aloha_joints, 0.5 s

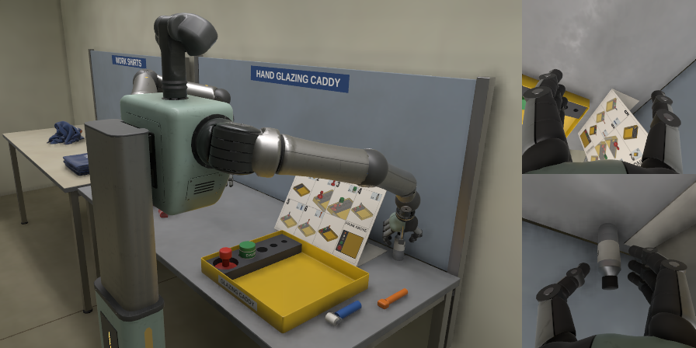R joints 79 28 -109 46 -31 14 -6, 797 -235 89, 47 33 -82, -58 81 -1, 58, tips 0 -38 145, 23 37 146, 0 37 146, -23 37 146. L joints 121 65 -125 119 -72 0 -8, 487 349 238, 17 0 -99, 86 50 15, 126, tips 0 76 145, 23 -74 147, 0 -74 147, -23 -74 147. Torso joints 831. Base. Camera -500 -1022 772, 61 74 -30, 77 -63 1
[2.114, 1.126, -2.186, 2.078, -1.250, 0.003, -0.147, 1.00, 0.000, 0.076, 0.145, 0.023, -0.074, 0.147, 0.000, -0.074, 0.147, -0.023, -0.074, 0.147, 1.379, 0.483, -1.898, 0.808, -0.535, 0.252, -0.108, 0.46, 0.000, -0.038, 0.145, 0.023, 0.037, 0.146, 0.000, 0.037, 0.146, -0.023, 0.037, 0.146, 0.831, 0.000, 0.000, 0.000]

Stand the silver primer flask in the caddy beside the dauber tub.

[2.114, 1.126, -2.186, 2.079, -1.250, 0.004, -0.147, 1.00, 0.000, 0.076, 0.145, 0.023, -0.074, 0.147, 0.000, -0.074, 0.147, -0.023, -0.074, 0.147, 1.345, 0.414, -1.907, 0.689, -0.515, 0.294, -0.118, 0.46, 0.000, -0.039, 0.145, 0.023, 0.038, 0.146, 0.000, 0.038, 0.147, -0.023, 0.037, 0.147, 0.831, 0.000, 0.000, 0.000]
